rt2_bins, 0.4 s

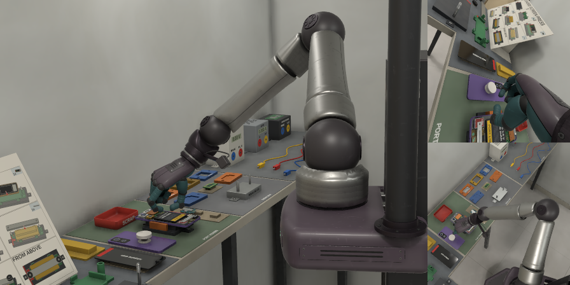R 469 -241 68, 22 -11 -97, 75 65 10, 8, tips 18 30 107, 18 63 108, 7 44 74, -10 41 66, -22 39 59. Camera 44 1336 638, 18 -95 -24, -98 -17 -4

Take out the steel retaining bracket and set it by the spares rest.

0 111 111 127 147 137 36 238 128 128 128 128 128 128 127 128 128 128 127 128 129 128 128
